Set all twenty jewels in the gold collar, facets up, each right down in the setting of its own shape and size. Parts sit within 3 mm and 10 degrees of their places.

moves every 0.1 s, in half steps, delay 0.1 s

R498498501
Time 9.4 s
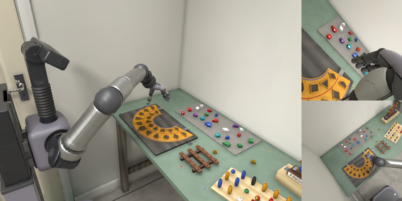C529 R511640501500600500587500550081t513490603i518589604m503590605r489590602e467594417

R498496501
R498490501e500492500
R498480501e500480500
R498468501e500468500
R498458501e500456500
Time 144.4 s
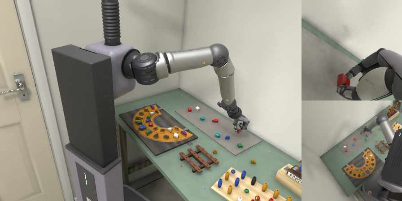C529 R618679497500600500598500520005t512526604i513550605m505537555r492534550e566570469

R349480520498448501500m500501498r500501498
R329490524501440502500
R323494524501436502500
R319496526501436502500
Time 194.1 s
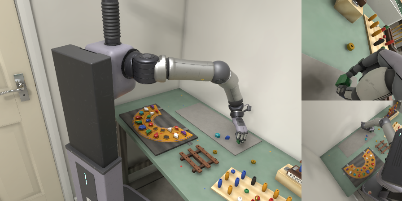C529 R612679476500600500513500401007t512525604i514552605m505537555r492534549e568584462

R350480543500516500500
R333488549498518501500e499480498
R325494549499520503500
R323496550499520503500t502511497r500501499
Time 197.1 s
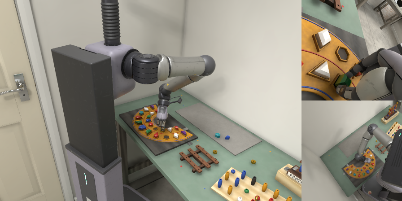C529 R519682502499600500478500402007t513525604i514552605m505538553r492536546e560588488

R498506501
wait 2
Rt501508498i501491497
R498502501t500503499i500497499
Rt500499500i500501500
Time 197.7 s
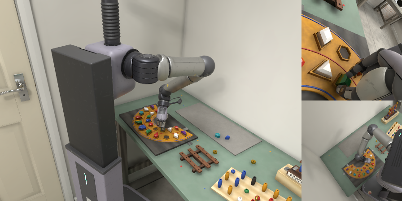C529 R519683502499600500478500402007t513525604i513552605m505538553r492536546e560589488

Rt500498500i500502500
Rt500497500i500504500
Rt500497500i500504500
hold
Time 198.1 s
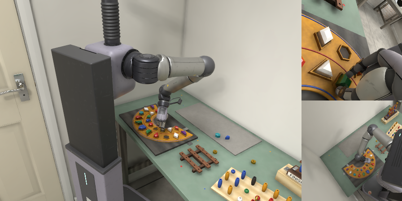C529 R519683502499600500478500402011t513523604i513554605m505538553r492536546e560589488

Rt501500500i500502500
Rt501500500i500502500m500499503r500499503
Rt500499500m500499506r500499504
Rt499499500m500499506r500499504
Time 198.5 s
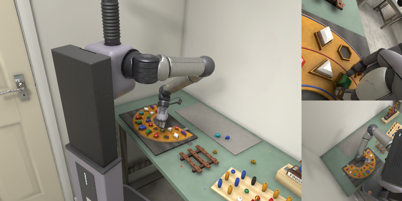C529 R519683502499600500478500402014t513521604i513558605m505537555r492535548e560589488

R498496501i499500500m500500505r500499505
R498494501m500500504r500499504
R498488501m500500502r500499504
R500482500m500500502
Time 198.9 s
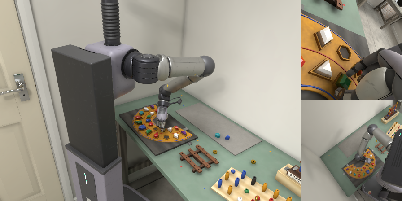C529 R519683502499600500478500402015t513520604i513559605m505536561r492534554e560589488

R506472498500498500500
R518466498500496500500t500495500i500505500
R551464494500492500500
R587468490500486500500
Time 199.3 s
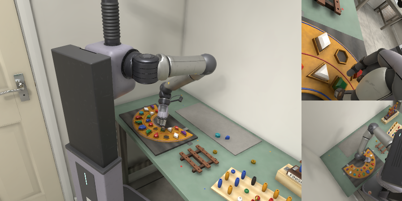C529 R521679502499600501479500402018t512518604i512561605m505536562r492533555e561587487

R628476487499478498500
R659486486499472498500
R678492484499468498500
R685496481499468498500
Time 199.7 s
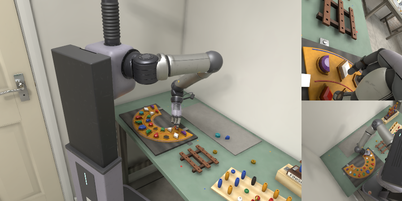C529 R541675500499600501491501400022t512515604i512564605m505536562r492533555e565581479

R689500480499466498500
R687502479499466496500
R677508480499468496500
R657512484499472498500
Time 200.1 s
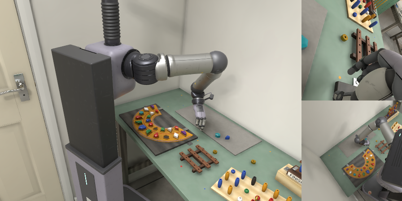C529 R571676497499600500509501400022t512515604i512564605m505536562r492533555e567578471

R620518488499478498500
R584518492499484498500
R545518496
R521514499
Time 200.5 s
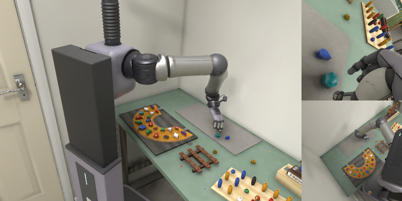C529 R590678495499600500520500402022t512515604i512564605m505536562r492533555e567581470

hold
hold
hold
hold
R497508499
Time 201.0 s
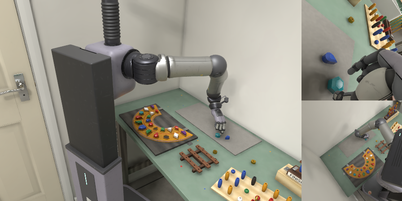C529 R592680495500600500521500402022t512515604i512564605m505536562r492533555e567582471

R496518499500498500500
R496526499
R496528501t500504500i500496500
R498522501499498498500t500505500i500495500
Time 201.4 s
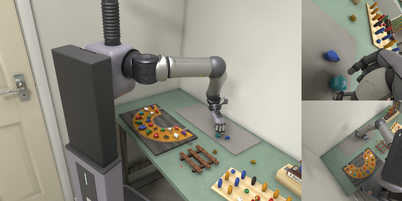C529 R592683495500600500522500402022t512515604i512563605m505536562r492533555e566584472

R498516501i500495500
R498508501t500504500i500495500
Rt500503500i500495500
Rt500503500i500495500
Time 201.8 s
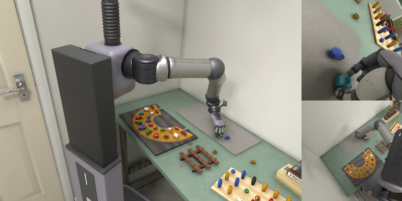C529 R592686495500600500523500403014t513521604i513558605m505536562r492533555e566586473

Rt500499500i500498500
Rt500505499i501494498m500500499r500500499
Rt501510498i502490497m500500497r500500498
Rt501513497i502488497r500500497
Ri501490497m500500497
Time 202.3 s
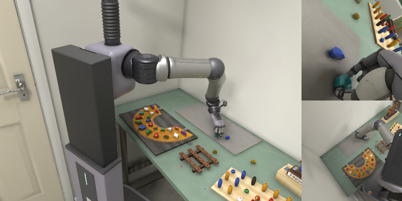C529 R592686495500600500523500403012t513521604i513555605m505536561r492534554e566586474

R497496499t501513497i501488497m500500497r500500498
R497486499r500500498
R497474499m500500497r500500498
R491460499
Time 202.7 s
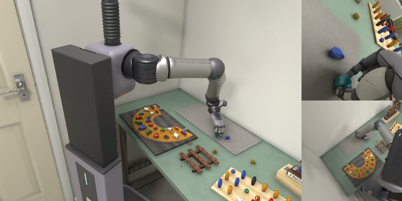C529 R592686495500600500523500403011t513522604i513555605m506537558r492534552e566586473

R479452499500498500500i502488496m500500497r500500498
R448452496500496500500
R415456492500492500500e506462467
R376468488500488500500m500501499r500501498
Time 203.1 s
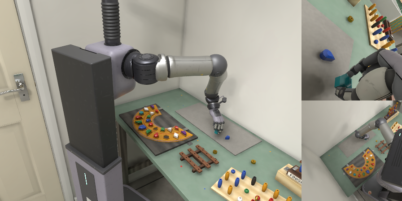C529 R589679495500600500524500403011t513522604i513555605m506537554r492534549e567581470

R347480483500484500500
R329490480503482501500
R323494480503482501500
R319498480501482502500m500500499r500501500
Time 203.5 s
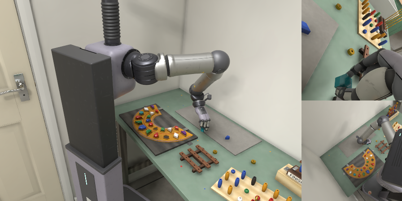C529 R568675493501600500531500405012t513522604i513555605m506537553r492535547e567576467

R320502479501482502500e487526563
R331506480501484502500
R349510482501486502500
R384512486501490502500
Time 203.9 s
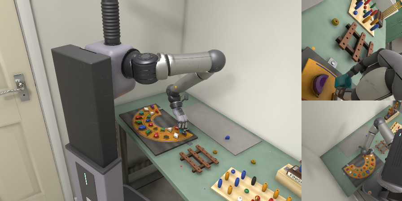C529 R540675490501600501541501409012t513522604i513555605m506537552r492535547e565579476

R419514491500492500500
R454512496
R479510499
hold
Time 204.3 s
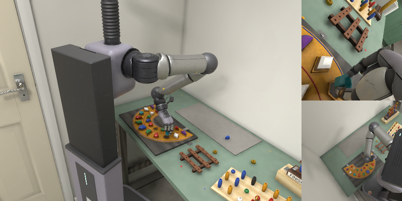C529 R525678488501600501545501411012t513522604i513555605m506537552r492535547e561585486

R496502499501500502500
hold
hold
hold
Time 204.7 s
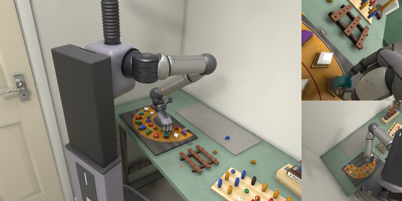C529 R524678488500600502545502411012t513522604i513555605m506537552r492535547e561586486

hold
R500502500
R500506500500498500500
R498510501
R498512501497496499500
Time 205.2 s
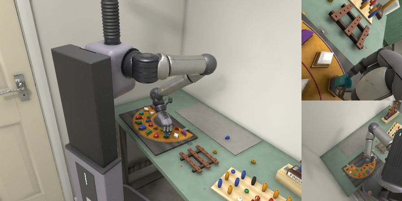C529 R524679488500600502546502411012t513522604i513555605m506537552r492535547e561586486

R499512503
R498514501
R498514501
R498514501
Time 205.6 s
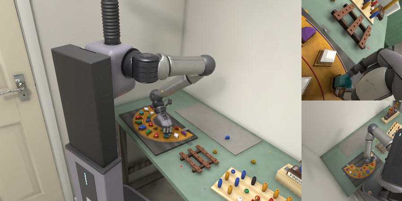C529 R524681488500600501547500412012t513522604i513555605m506537552r492535547e560588488

R498510501
hold
hold
hold
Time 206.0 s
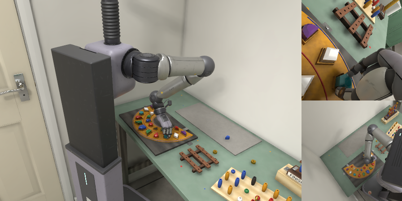C529 R524683488500600501547501412012t513522604i513555605m506537552r492535547e560589488

Rt501510498i502491498
R498500501t500503499i500497499
Rt500499500i500501500
Rt500498500i500502500
Rt500497500i500503500
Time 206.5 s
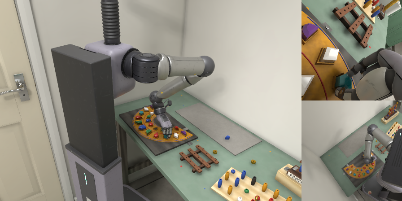C529 R524683488500600501547500412013t513521604i513556605m506537552r492535547e560589488

Rt500496500i500504500
Rt500497500
Rm500499504r500499503
Ri500501500m500499506r500499504
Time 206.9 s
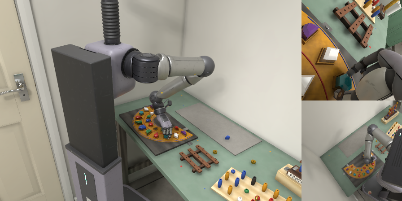C529 R524683488500600501547501412019t512517605i513560605m506537552r492535547e560589488

Ri500501500m500499506r500498505
Rm500500505r500499505
R498498501m500500504
R498496501
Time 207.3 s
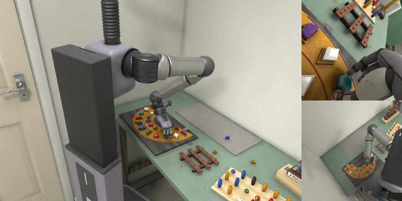C529 R524683488500600501547501412020t512517604i513561605m506536559r492533553e560589488

R498488501r500500501
R500480500
R506472500
R518466503500498500500t500501500i500499500
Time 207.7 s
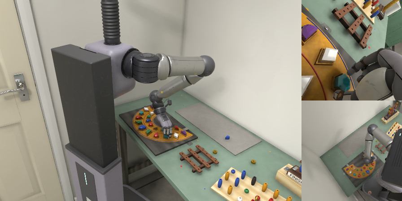C529 R524682488500600501547500412020t512517604i513561605m506536562r492533555e560588488

R547466503500496500500t501506499i501495499
R579468504500494500500t500501500i500499500m500500501
R617476504500492500500t500505499i500496499m499500500e531444420
R645484505500490500500t500499500i500501500m500500501e528450411
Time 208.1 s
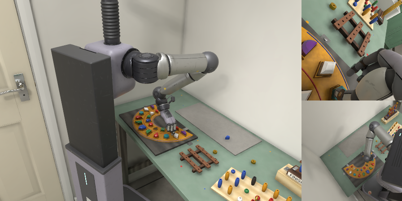C529 R530677488500600501549501413015t513520604i513559605m506536562r492533555e563582483

R664492505500488500500e521460411
R670496505499488498500i500502501
R675498506499488498500
R675498506499488498500
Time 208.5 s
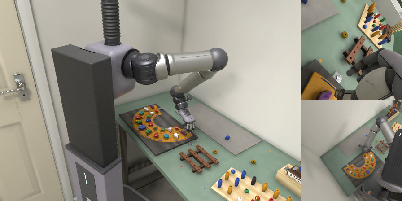C529 R554675489499600501553501415016t513519604i513559605m506536563r492533555e567575469

R675498506497488499500
R673500507499488498500
R662506506499488498500
R645512505499488498500
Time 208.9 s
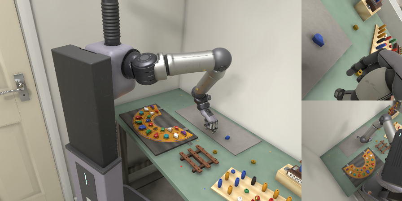C529 R582675490499600500559501419017t513519604i513560606m506536563r492533555e567573463

R611518504
R575520503499494498500
R539518504
R515514501
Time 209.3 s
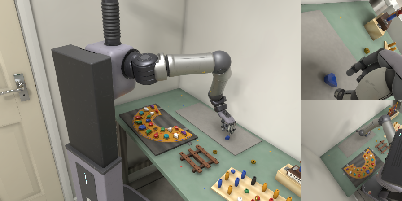C529 R602678491499600500563500422017t513519604i513560606m506536563r492533555e568577465

R503508501
hold
hold
hold
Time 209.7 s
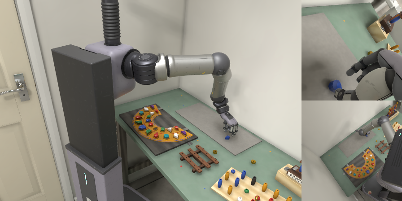C529 R604680491500600500563500422017t513519604i513560606m506536563r492533555e568578466

R498508501
R498518501
R496526501
R496528501t500503501i500495500
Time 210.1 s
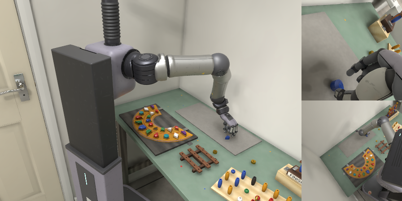C529 R604682491500600500563500422017t513519604i513560606m506536563r492533555e567579467

R498524501t500510501i500494500
R498516501t500505500i500494500
R498508501t500506500i500494500
Rt500504499i500496499
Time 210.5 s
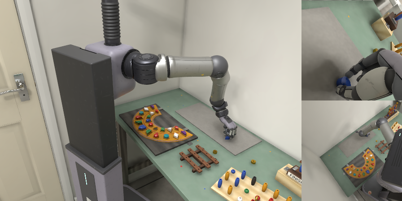C529 R604685491500600499563500422008t513525605i513554606m506536563r492533555e567582469

Rt501508498i501493498m500500498r500501499
Rt501513496i502489496m500500497r500500497
Rt501513496i502488496
Rt501513496i502487496m500500497r500500498
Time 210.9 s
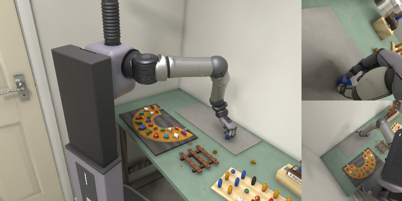C529 R604686491500600500563500422005t513527604i513552605m506536561r492534553e567583469

Rm500500497r500500498
Rr500500498
Rm500500497r500500498
R498486501
R496474501m500500497r500500498
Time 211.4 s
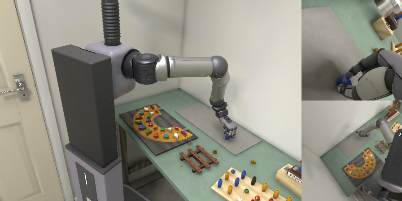C529 R604686491500600500563500422005t513527605i513552605m506536557r492534550e567583469

R492460501502504499500
R482452502500512500500
R456450506500534500500m500501499r500501499
R428456511500556500500
